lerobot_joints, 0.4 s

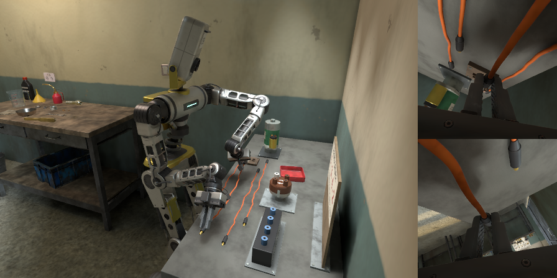R joints 3 -3 -6 110 -50 -99 -96, 396 -330 67, 19 -72 -67, 97 4 23, 13. L joints 84 18 -124 113 78 -104 31, 299 203 68, -2 71 -71, -94 -25 -23, 13. Torso joints 452. Base. Camera 830 -972 717, -50 78 -37, 84 54 -1
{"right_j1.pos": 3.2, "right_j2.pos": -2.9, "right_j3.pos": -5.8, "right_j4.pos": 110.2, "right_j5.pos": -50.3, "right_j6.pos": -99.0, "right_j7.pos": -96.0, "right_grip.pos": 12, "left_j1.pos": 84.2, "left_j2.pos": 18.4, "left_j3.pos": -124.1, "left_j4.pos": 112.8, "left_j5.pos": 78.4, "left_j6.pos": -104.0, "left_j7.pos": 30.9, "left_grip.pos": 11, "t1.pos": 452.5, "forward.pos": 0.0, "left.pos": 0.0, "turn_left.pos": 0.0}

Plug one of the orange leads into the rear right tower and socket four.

{"right_j1.pos": 12.1, "right_j2.pos": -3.3, "right_j3.pos": -2.1, "right_j4.pos": 107.2, "right_j5.pos": -45.8, "right_j6.pos": -97.8, "right_j7.pos": -84.5, "right_grip.pos": 0, "left_j1.pos": 89.2, "left_j2.pos": 18.9, "left_j3.pos": -121.7, "left_j4.pos": 113.0, "left_j5.pos": 73.0, "left_j6.pos": -104.7, "left_j7.pos": 39.5, "left_grip.pos": 0, "t1.pos": 452.7, "forward.pos": 0.0, "left.pos": 0.0, "turn_left.pos": 0.0}
